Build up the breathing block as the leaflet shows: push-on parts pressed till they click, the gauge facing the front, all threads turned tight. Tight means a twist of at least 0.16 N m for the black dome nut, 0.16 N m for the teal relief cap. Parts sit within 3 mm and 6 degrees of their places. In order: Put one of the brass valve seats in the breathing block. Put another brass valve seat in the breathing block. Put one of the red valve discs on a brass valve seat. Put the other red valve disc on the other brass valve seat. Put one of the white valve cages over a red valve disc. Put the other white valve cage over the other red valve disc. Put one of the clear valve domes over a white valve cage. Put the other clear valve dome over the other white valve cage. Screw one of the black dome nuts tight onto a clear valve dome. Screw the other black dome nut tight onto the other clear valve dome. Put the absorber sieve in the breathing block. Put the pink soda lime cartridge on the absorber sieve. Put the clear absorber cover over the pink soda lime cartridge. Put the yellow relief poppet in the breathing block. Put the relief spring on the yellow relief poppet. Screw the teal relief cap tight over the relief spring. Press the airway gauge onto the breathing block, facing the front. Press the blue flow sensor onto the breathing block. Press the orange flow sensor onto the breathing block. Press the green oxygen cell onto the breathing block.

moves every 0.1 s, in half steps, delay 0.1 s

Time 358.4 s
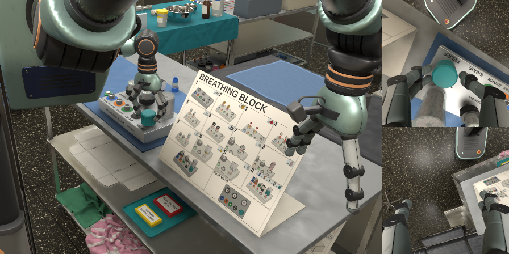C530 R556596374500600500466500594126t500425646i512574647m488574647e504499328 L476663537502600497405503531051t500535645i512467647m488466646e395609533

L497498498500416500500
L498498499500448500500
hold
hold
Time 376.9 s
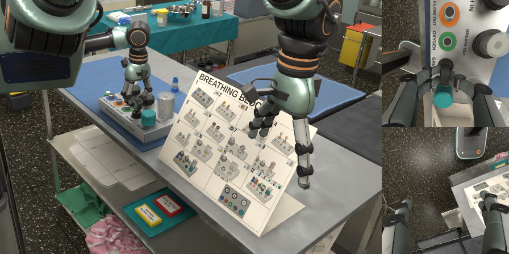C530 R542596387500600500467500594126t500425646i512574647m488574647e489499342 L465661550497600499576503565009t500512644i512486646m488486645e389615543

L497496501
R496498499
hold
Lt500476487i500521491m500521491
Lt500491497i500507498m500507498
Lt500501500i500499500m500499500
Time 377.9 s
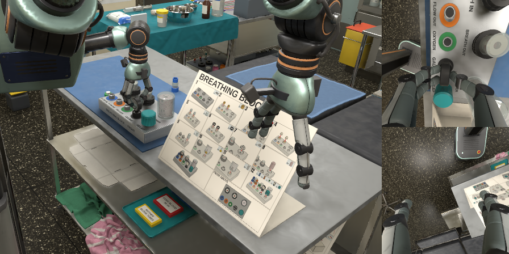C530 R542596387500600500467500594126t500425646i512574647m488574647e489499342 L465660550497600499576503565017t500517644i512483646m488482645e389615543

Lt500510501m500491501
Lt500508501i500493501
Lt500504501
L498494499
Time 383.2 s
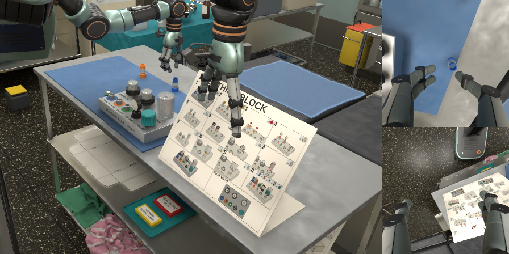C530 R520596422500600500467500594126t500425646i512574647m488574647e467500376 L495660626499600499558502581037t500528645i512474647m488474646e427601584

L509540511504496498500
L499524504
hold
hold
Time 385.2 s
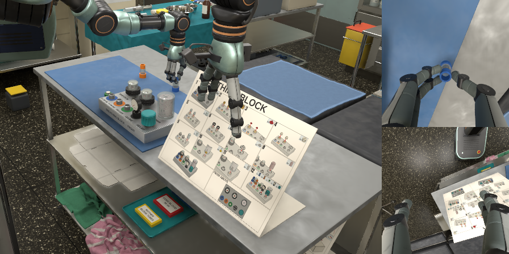C530 R520596422500600500467500594126t500425646i512574647m488574647e467500376 L496669627500600500557500582016t500520645i512485647m488488647e430600583

L475422483t500486495i500510496m500508496
L460418470t500484494i500512495m500511496
L444428458t500483493i500514494m500513494
L430440446t500481491i500515493m500516493
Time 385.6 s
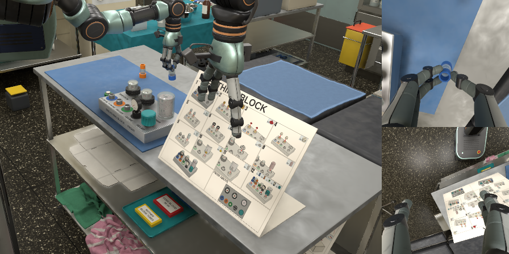C530 R520596422500600500467500594126t500425646i512574647m488574647e467500376 L489653622501600500557499582012t500516645i512487646m488488646e418607584

L420456440t500479490i500517492m500518492
L415468436t500478489i500519491m500520491
L414476435i500520491
L413482432
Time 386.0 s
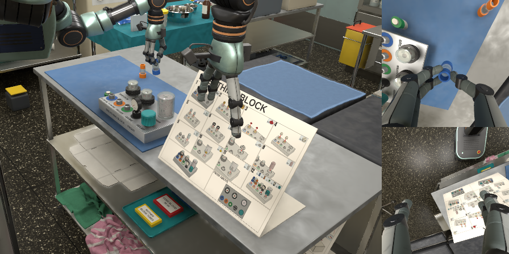C530 R520596422500600500467500594126t500425646i512574647m488574647e467500376 L472646608501600501557499582011t500516644i512487646m488488646e399612586

L413488432
L412494431
L413500432
L412504431
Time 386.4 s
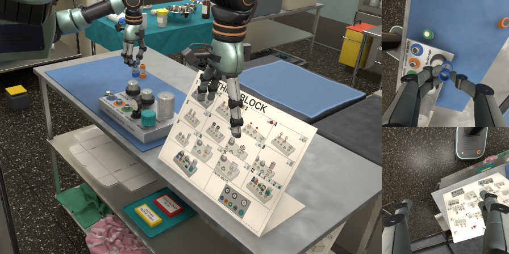C530 R520596422500600500467500594126t500425646i512574647m488574647e467500376 L454644594501600501557499582011t500515644i512487646m488488646e378610589

L415518436
L425532443
L451540461
L477542481
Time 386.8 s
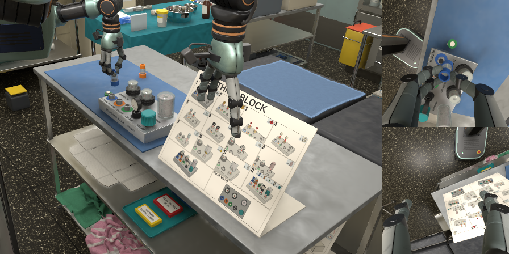C530 R520596422500600500467500594126t500425646i512574647m488574647e467499376 L439650583501600500557500582010t500515644i512487646m488489646e360605588

L492530494
L496512499499500502500
hold
hold
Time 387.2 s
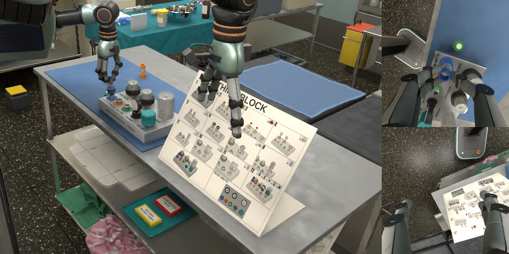C530 R520596422500600500467500594126t500425646i512574647m488574647e467499376 L438654582500600499557501582010t500515644i512487646m488489646e359607585

L503502502488500506500
L508504503478500511500
L506502502484500509500
hold
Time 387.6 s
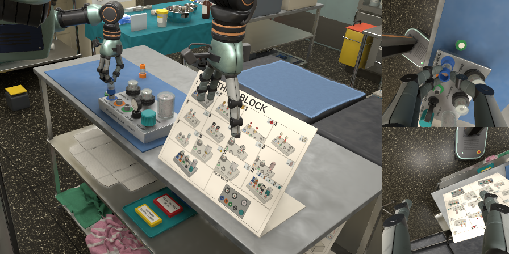C530 R520596422500600500467500594126t500425646i512574647m488574647e467499376 L439655582494599489556512582010t500515644i512487646m488489646e364608587

hold
hold
hold
hold
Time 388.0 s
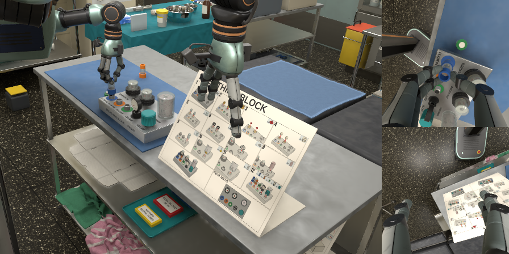C530 R520596422500600500467500594126t500425646i512574647m488574647e467500376 L439655582494599489556512582010t500515644i512487646m488489646e364608586

L499500502497500500500t500473485i500526486m500523487
L497502500496500502500t500471484i500528485m500525486
L497506500
L498512499t500471484
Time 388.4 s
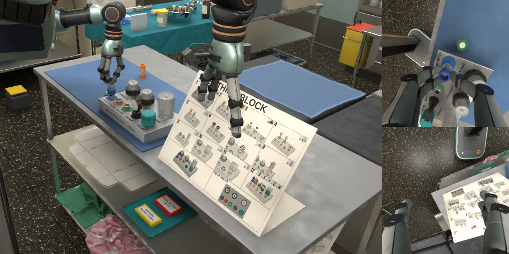C530 R520596422500600500467500594126t500425646i512574647m488574647e467499376 L439655582493599488556514582010t500515644i512487646m488489646e364608586

L497516498
L497518498
L497518500
L497518500
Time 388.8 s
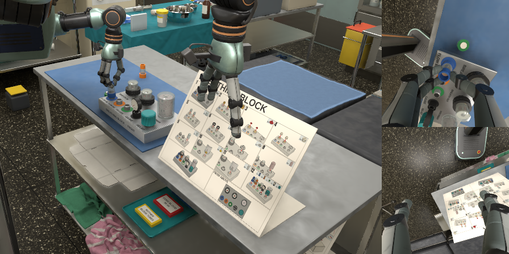C530 R520596422500600500467500594126t500425646i512574647m488574647e467500376 L439659582493599488556514582010t500515644i512487646m488489646e364610583

L497518500
L497522500
L497528500
L496532499t500470483i500527486m500524487
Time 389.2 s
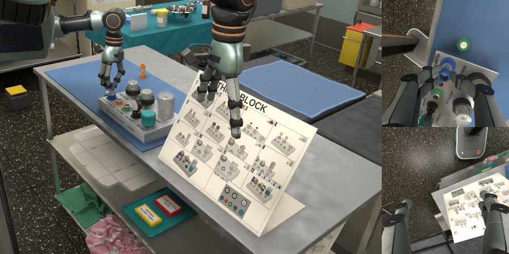C530 R520596421500600500467500594126t500425646i512574647m488574647e467499376 L439661582494599488557513581009t500515643i512487646m488490646e364611582

L496534499
L494532501
L493522500
L494512498
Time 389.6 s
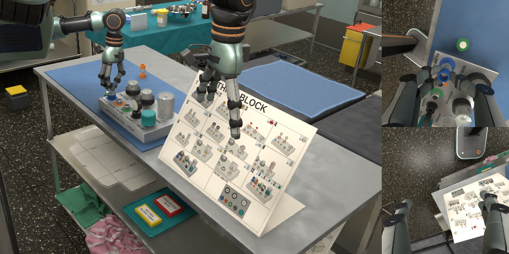C530 R519596421500600500467500594126t500425646i512574647m488574647e467499377 L439661582494599488557513581009t500514643i512485646m488489646e365612582

L494506498
L494500498
L494498498
hold
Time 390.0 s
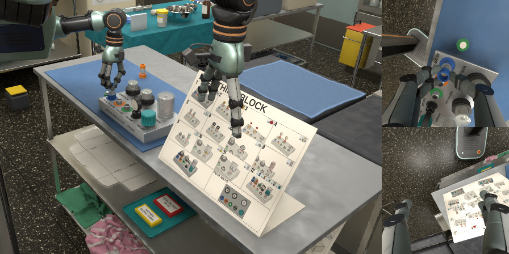C530 R520596422500600500467500594126t500425646i512574647m488574647e467500376 L439661582493599488556514582009t500513643i512485646m488489646e364611583

hold
L494496498
hold
L494496498
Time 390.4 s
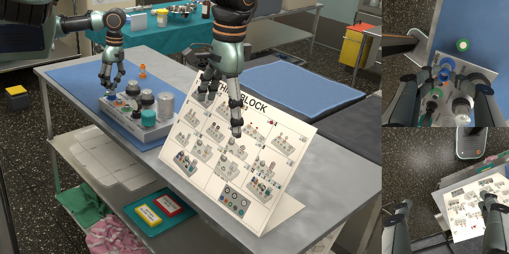C530 R520596422500600500467500594126t500425646i512574647m488574647e467500376 L439660582494599488556514582009t500514643i512486646m488489646e364611583

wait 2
Lt500485493i500515494m500513494
Lt500499500i500501500m500500501
Lt500501500i500499500m500498500
Lt500502500i500497500m500497500
Lt500502499i500496499m500496499
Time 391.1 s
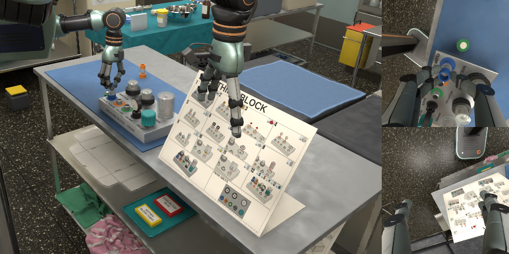C530 R520596422500600500467500594126t500425646i512574647m488574647e467500376 L439660582494599488556514582014t500517644i512485646m488488647e364611583

Lt500508500i500490500m500487500
Lt500512501i500490500m500485500
Lt500512502m500489501
Lt500504501m500495500
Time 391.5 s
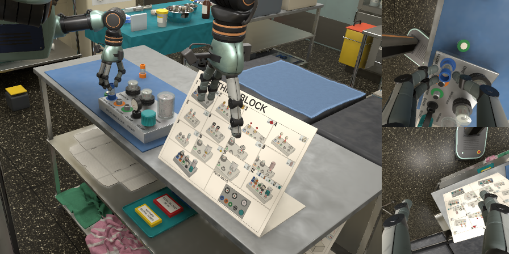C530 R520596422500600500467500594126t500425646i512574647m488574647e467500376 L439660582493599488556514582034t500526644i512475646m488476647e364611583

Lt500500501
L499482502508500496500
L499456504520500489500
L505446528522498486500
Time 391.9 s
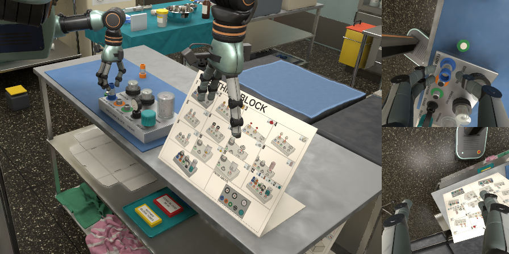C530 R520596422500600500467500594126t500425646i512574647m488574647e467499376 L439658582495600492556510582038t500528645i512473646m488473647e362609584

L515462566513496492500
L522484594503494500500
L528494607500492500500
L529498605500490500500
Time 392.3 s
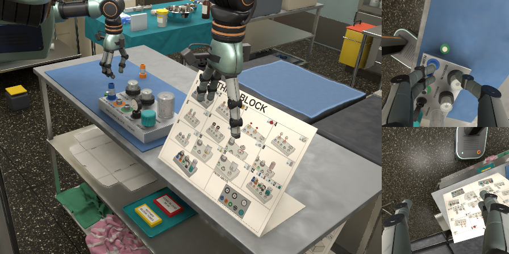C530 R520596422500600500467500594126t500425646i512574647m488574647e467499376 L443651597500600500554500584038t500528645i512473646m488473647e365597598

L527498604500490500500
L526498603501492498500
L524500602501492498500
L526502603501490498500
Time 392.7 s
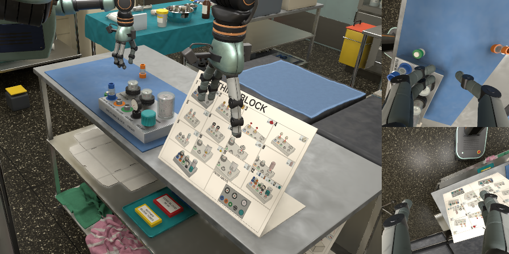C530 R520596422500600500467500594126t500425646i512574647m488574647e467500376 L449651620500600499548501588038t500528645i512473646m488473647e373596602

L527506604501490498500
L526512603503490500500
L527520604502492501500
L526528596502492501500
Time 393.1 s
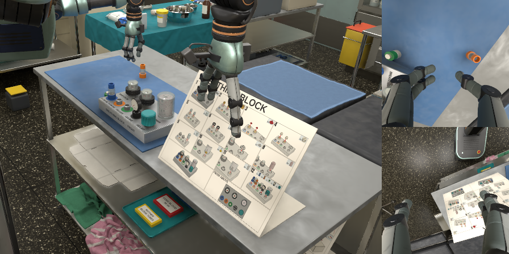C530 R520596422500600500467500594126t500425646i512574647m488574647e467500376 L455653643500600499541501591038t500528645i512473646m488473647e389598603

L523540579503494500500
L516548557503494500500
L507546532
L502536511
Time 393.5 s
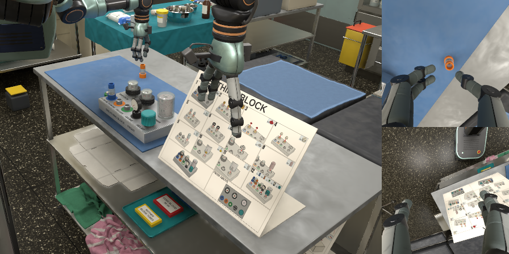C530 R520596422500600500467500594126t500425646i512574647m488574647e467500376 L460662658500600498537502593038t500528645i512473646m488473647e405596602

L497518500
hold
hold
hold
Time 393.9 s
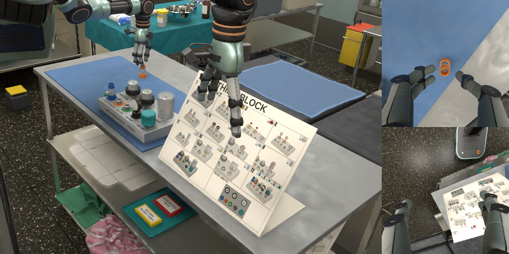C530 R520596422500600500467500594126t500425646i512574647m488574647e467500376 L460666659500600499537501593038t500528645i512473646m488473647e406596601

hold
hold
L501498498
hold
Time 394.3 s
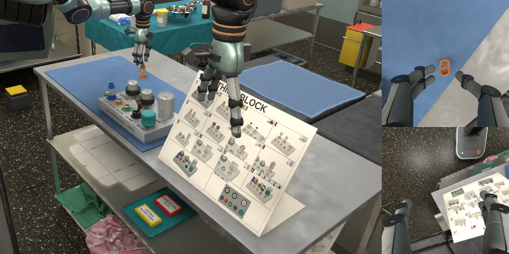C530 R520596422500600500467500594126t500425646i512574647m488574647e467500376 L460666659500600499537501593038t500528645i512473646m488473647e406596601

hold
hold
L497510498502500501500t500495500i500504500m500505500
L497524498
L497526498t500495500i500504500m500505500
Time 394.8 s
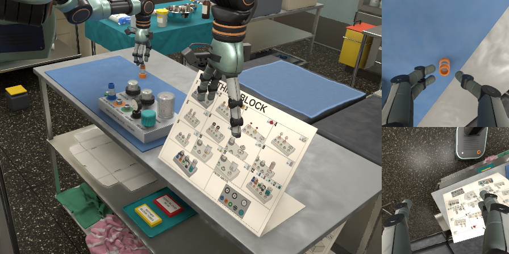C530 R520596422500600500467500594126t500425646i512574647m488574647e467500376 L460668659500600500537500593034t500526645i512475646m488475647e407597601

L497516498t500495500i500504500m500505500
L497508498t500495500i500504500m500505500
Lt500495500i500504500m500505500
L498498499501500498500t500495500i500504500m500505500
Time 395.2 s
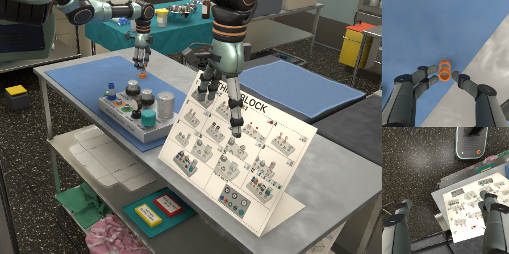C530 R520596422500600500467500594126t500425646i512574647m488574647e467500376 L460671659500600500537500593022t500520645i512479646m488481647e408597600

Lt500495500i500504500m500505500
Lt500495500i500504500m500505500
Lt500501500i500504500m500501500
Lt500495498i500503499m500504498
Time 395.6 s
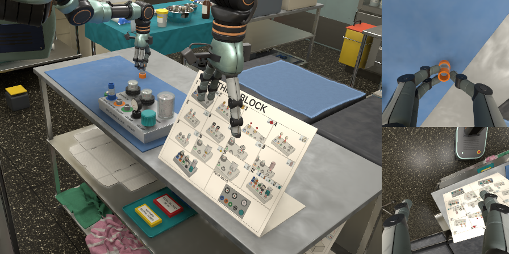C530 R520596422500600500467500594126t500425646i512574647m488574647e467500376 L460671659500600500537500593015t500516646i512483646m488485647e408597600

Lt500485493i500509496m500511495
L497494498t500476488i500515493m500517492
L497474498t500478489i500516494
L498452499i500516494m500517493
